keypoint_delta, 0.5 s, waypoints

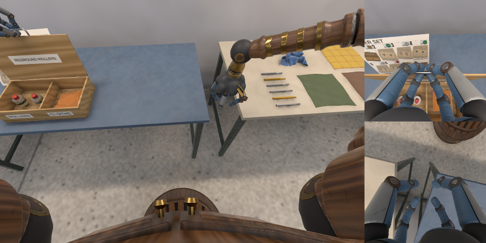R 218 644 513, 0 100 0, -89 0 45, 55, tips 0 -37 179, 37 0 179, 0 37 179, -37 0 179. L -814 425 773, -5 78 63, 67 -44 60, 14, tips 0 15 179, 15 0 180, 0 -18 180, -18 -1 179. Base. Camera 793, 0 86 52, 100 0 0

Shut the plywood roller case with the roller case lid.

R500500500496500502504500498t500500500i500500500m500499500r501500500 L500500500492505492509493507t500489495i486500491m500516491r518501492 B500500500
